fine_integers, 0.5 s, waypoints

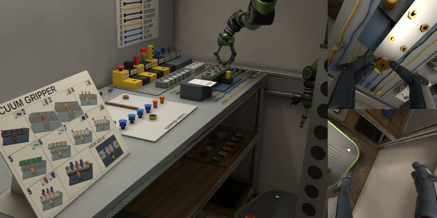R 147 -237 720, 44 -24 -87, 64 -60 49, 126, tips 0 -75 146, 12 74 147, -12 74 147. L 528 -96 958, 0 -1 -100, 67 74 -1, 32, tips 0 25 146, 12 -24 147, -12 -24 147. Base. Camera -655 1587 1440, 65 -67 -35, -71 -70 1
14683,-23652,72011,24494,11109,4321,12610,0,-7492,14556,1152,7367,14672,-1152,7367,14673,52839,-9595,95768,11233,29272,-175,3242,0,2537,14573,1152,-2424,14655,-1151,-2406,14669,0,0,0

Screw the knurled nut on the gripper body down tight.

14721,-23664,71999,24496,11112,4314,12610,0,-7483,14560,1151,7360,14675,-1152,7360,14675,52875,-9587,95910,-505,31381,23,3222,0,2545,14569,1151,-2394,14648,-1152,-2357,14665,-7,-10,-2
